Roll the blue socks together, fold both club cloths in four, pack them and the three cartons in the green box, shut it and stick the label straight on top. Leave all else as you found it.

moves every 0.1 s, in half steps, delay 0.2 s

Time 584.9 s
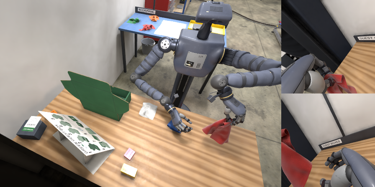C550 R583700357588534466470482406035t515522624i521572626m504572626r487573622l472574609e495693456 L619657341517597481435526571000t516459623i521445625m504445625r487448622l472447610e673605375

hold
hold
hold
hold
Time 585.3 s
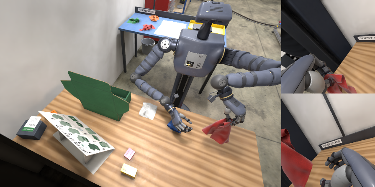C550 R583700357588534466470482406035t515522624i521572626m504572626r487573622l472574609e495693456 L619657341517597481435526571000t516459623i521445625m504445625r487448622l472447610e673605375

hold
R504498501499502496500 L498494501e497488503
R511498501499502492500 L497486499e496478508
R516496503498502488500 L496476499e494470513
R518494503496502487500 L496472499e491462518
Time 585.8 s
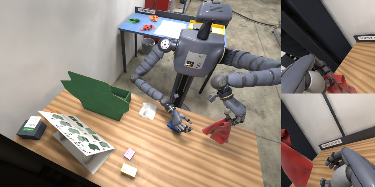C550 R584700357588532465469483406035t515522624i521572626m504572626r487573622l472574609e497695457 L619656340517597481435526571000t516459623i521445625m504445625r487448622l472447610e673603376

R520494502495502485500 L495470497e490458520
R520496502495502485500 L495468497e490458520
R520496502495502485500 L495468497e490460520
R520494502495504485500 L495470497e488460523
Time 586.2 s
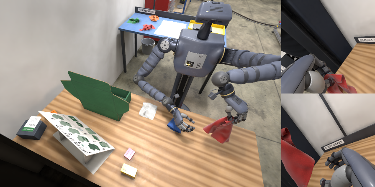C550 R588698358590522463466484407035t515522624i521572626m504572626r487573622l472574609e505702461 L618650340517597481435526571000t516459623i521445625m504445625r487448622l472447610e671594380

R520494502497504484500 L495470497e487462525
R520494502497502484500 L493468498e487464525
R520494502495502485500 L493468498e488466523
R520496502495502485500 L495470497e491474518
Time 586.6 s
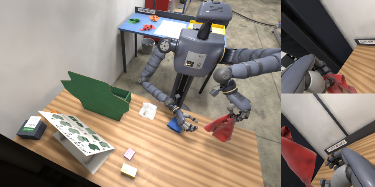C550 R592697358591511461463485408035t515522624i521572626m504572626r487573622l472574609e512707464 L617644339517597481435526571000t516459623i521445625m504445625r487448622l472447610e669588384

R522496503497502484500 L495470497
R522496503497504484500 L495470497
R521494501495504485500 L495470497
R520494502495502485500 L495468497
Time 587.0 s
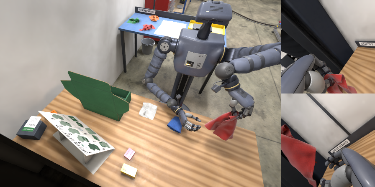C550 R597695359591498459459487410035t515522624i521572626m504572626r487573622l472574609e526713469 L615636339517597481435526571000t516459623i521445625m504445625r487448622l472447610e667582388

R520494502495502485500 L495468497
R520496502497502484500 L495470497e489480518
R522496503497502484500 L495470497e485472526
R520494502496502487500 L493470498e487480519
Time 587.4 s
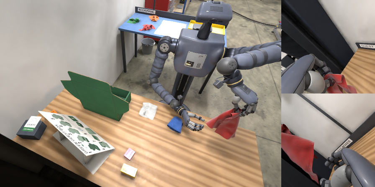C550 R602694359590485458456489411035t515522624i521572626m504572626r487573622l472574609e537716472 L614629338517597481435526571000t516459623i521445625m504445625r487448622l472447610e665579391

R516494503496502489500 L496476499e492490509
R511498501498502492500 L497484499
R506500500499502496500 L497492499
hold
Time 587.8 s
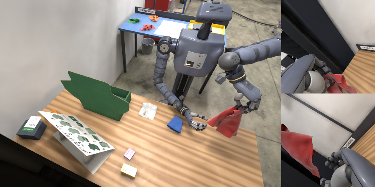C550 R605692360587476457454491412035t515522624i521572626m504572626r487573622l472574609e546717474 L613624338517597481435526571000t516459623i521445625m504445625r487448622l472447610e663576393

hold
hold
hold
hold
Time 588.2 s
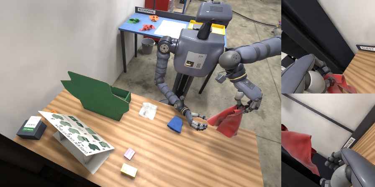C550 R606692359587475457453491412035t515522624i521572626m504572626r487573622l472574609e547718474 L613623337517597481435526571000t516459623i521445625m504445625r487448622l472447610e663576393

hold
hold
hold
hold
hold
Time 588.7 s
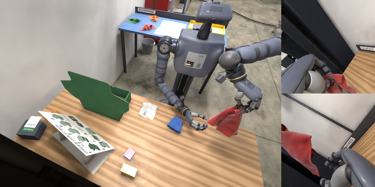C550 R606692359587475457453491412035t515522624i521572626m504572626r487573622l472574609e547718474 L613623337517597481435526571000t516459623i521445625m504445625r487448622l472447610e663576393

hold
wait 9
R506496494500496500500
R513490489502494499500
R518486484502492499500
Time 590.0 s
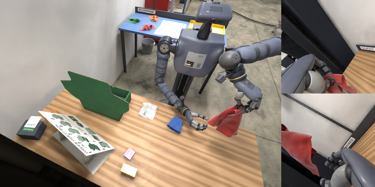C550 R606692359587475457454491412035t515522624i521572626m504572626r487573622l472574609e546718474 L613623337517597481435526571000t516459623i521445625m504445625r487448622l472447610e663576393

R523482480501490497500
R527480479502490499500
R529482480502490499500
R532488483
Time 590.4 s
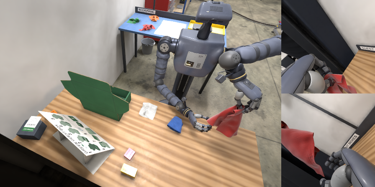C550 R612688355590475463461493408035t515522624i521572626m504572626r487573622l472574609e544716464 L613623337517597481435526571000t516459623i521445625m504445625r487448622l472447610e663576393

R536490486
R528492489
R520494491
R510498497
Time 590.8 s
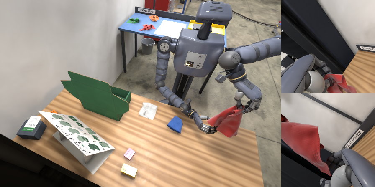C550 R619686352590474466463493407035t515522624i521572626m504572626r487573622l472574609e547714459 L613623337517597481435526571000t516459623i521445625m504445625r487448622l472447610e663576393

hold
hold
hold
R500500500
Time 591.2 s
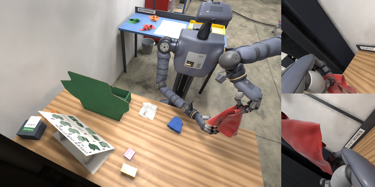C550 R620686351590474466463493407035t515522624i521572626m504572626r487573622l472574609e549714459 L613623337517597481435526571000t516459623i521445625m504445625r487448622l472447610e663576393

hold
hold
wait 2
Rt500503500i500497500m500497500r500497500l501497500
Rt500506500i500494500m500494500r500495500l501495500
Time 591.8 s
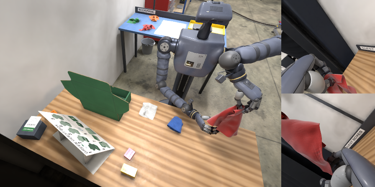C550 R620686351590474466463493407035t515522624i521572626m504572626r487573622l472574609e549714459 L613623337517597481435526571000t516459623i521445625m504445625r487448622l472447610e663576393

Ri500494500r500495500
Rt500505500i500494500m500494500r500495500l500495500
Rt500505500i500494500m500494500r500495500l500495500
Ri500494500m500494500r500495500l500495500
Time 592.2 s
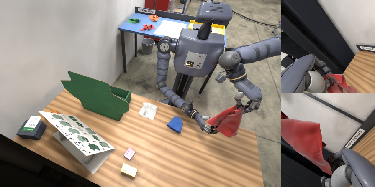C550 R620686351590474466463493407023t515528624i521565626m504566626r487567622l473569609e549714459 L613623337517597481435526571000t516459623i521445625m504445625r487448622l472447610e663576393

Rt500504500i500494500m500494500r500495500l500495500
Rt500505500i500494500m500494500r500495500l500495500
Rt500505500i500494500m500494500r500495500l500495500
Rt500505500i500493500m500494500r500495500l500495500
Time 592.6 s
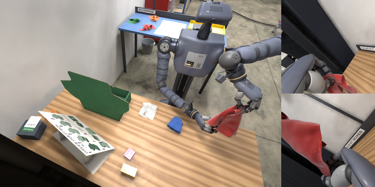C550 R620686351590474466463493407011t515533625i521558626m504559626r487561622l473563609e549714459 L613623337517597481435526571000t516459623i521445625m504445625r487448622l472447610e663576393

Rt500505500i500493500m500494500r500495500l500495500
Rt500505500i500492499m500494500r500495500l500495500
Rt500505500i500494498m500494499r500495500l500494500
Rt500507499m500495499r500495500l500494500
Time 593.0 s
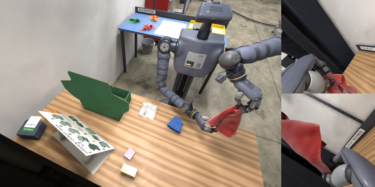C550 R620686351590474466463493407000t515537625i521552626m504551626r487555622l472557609e549714459 L613623337517597481435526571000t516459623i521445625m504445625r487448622l472447610e663576393

Ri500497499m500498499r500493500l500494500
Rt501510497i499494498m500497498
Rt501515495i499491497m500496498
Rt502517493i498490496m501495497
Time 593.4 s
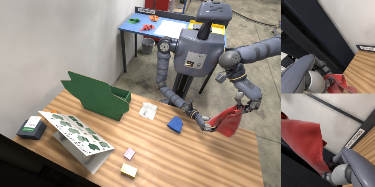C550 R620686351590474466463493407000t515538626i522551626m504550626r487549622l472550610e549714459 L613623337517597481435526571000t516459623i521445625m504445625r487448622l472447610e663576393

Rt502517494
hold
Rm500495498
hold
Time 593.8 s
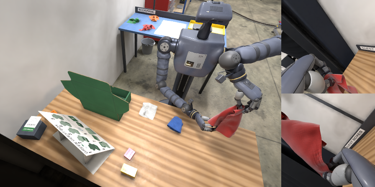C550 R620686351590474466463493407000t514539625i521551626m504549626r487547622l472549609e549714459 L613623337517597481435526571000t516459623i521445625m504445625r487448622l472447610e663576393

hold
hold
hold
hold
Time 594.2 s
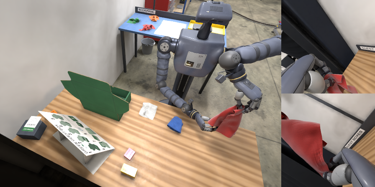C550 R620686351590474466463493407000t514539625i520551626m504549626r487547622l472549609e549714459 L613623337517597481435526571000t516459623i521445625m504445625r487448622l472447610e663576393

hold
hold
hold
hold
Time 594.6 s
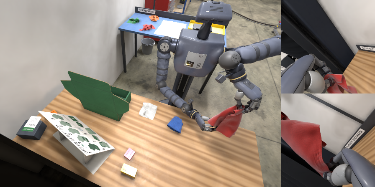C550 R620686351590474466463493407000t514539625i520551626m504549626r487547622l472549609e549714459 L613623337517597481435526571000t516459623i521445625m504445625r487448622l472447610e663576393

hold
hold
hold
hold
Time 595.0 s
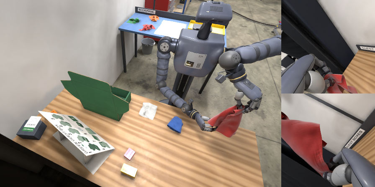C550 R620686351590474466463493407000t514539625i520551626m504549626r487547622l472549609e549714459 L613623337517597481435526571000t516459623i521445625m504445625r487448622l472447610e663576393

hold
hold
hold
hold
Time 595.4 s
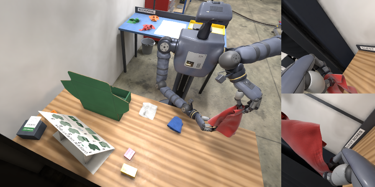C550 R620686351590474466463493407000t514539625i520551626m504549626r487547622l472549609e549714459 L613623337517597481435526571000t516459623i521445625m504445625r487448622l472447610e663576393

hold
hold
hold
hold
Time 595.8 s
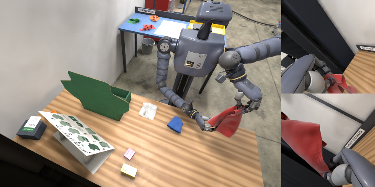C550 R620686351590474466463493407000t514539625i520551626m504549626r487547622l472549609e549714459 L613623337517597481435526571000t516459623i521445625m504445625r487448622l472447610e663576393

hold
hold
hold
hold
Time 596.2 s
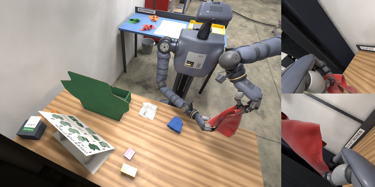C550 R620686351590474466463493407000t513540625i520551626m504550626r487547622l472549609e549714459 L613623337517597481435526571000t516459623i521445625m504445625r487448622l472447610e663576393

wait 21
R500498500501500502500 L502500499
R496492501502500506500 L512502498499506503500
R490486503502500514500 L527504498497510505500
R487476504505500522500 L543506497496516508500
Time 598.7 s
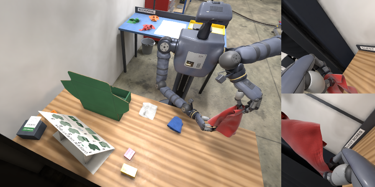C550 R620685351591476465463493407000t513540625i520550626m504550626r487547622l472549609e548714459 L613623337517597481435526572000t516459623i521445625m504445625r487448622l472447610e663576393

R483468506507500527500 L554508493494522508500
R481466506507502529500e416468456 L560510491493524511500
R481466506505502530500e419460451 L558510492493524511500
R479466507505500530500e426454448 L558510492493522511500
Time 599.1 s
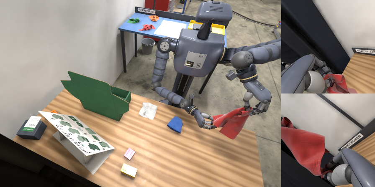C550 R616680352593496464464490407000t513540625i520550626m504550626r487547622l472549609e533710451 L624625335506596474446525580000t516459623i521445625m504445625r487448622l472447610e684580395

R479468507508500531500 L556510492495522510500
R481468506508500531500 L556514492495524510500e593570516
R485466505507500529500 L554520493495524510500
R489466504507502529500 L548532493496522514500
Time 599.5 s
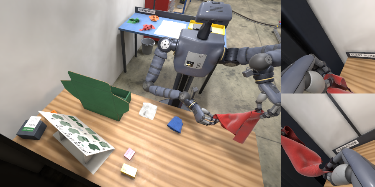C550 R612674354592516464465487407000t513540625i520551626m503550626r487547622l472549609e521702443 L635627334495595470457525587000t516458623i521445625m504445625r487448622l472447610e700587399

R489468504506504532500 L539542496497522516500
R489468506506502532500 L533548498499522515500
R491466505505502530500e484436451 L531550498499522517500
R492466502507504529500 L531550498499522517500
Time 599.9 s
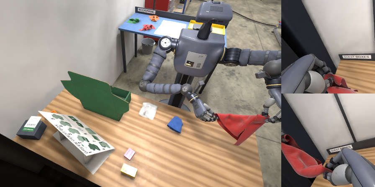C550 R608667355583541463467484407000t513540625i520551626m504550626r487547622l472549609e512687430 L645636332478593470472523593000t516458623i521445625m504445625r487448622l472447610e721609406

R492468502508504531500 L533552498499522517500
R493468504505502530500 L533552498499522517500
R493468504505502530500 L531552498499522517500r500501500
R493468504508504531500 L523554499500522519500
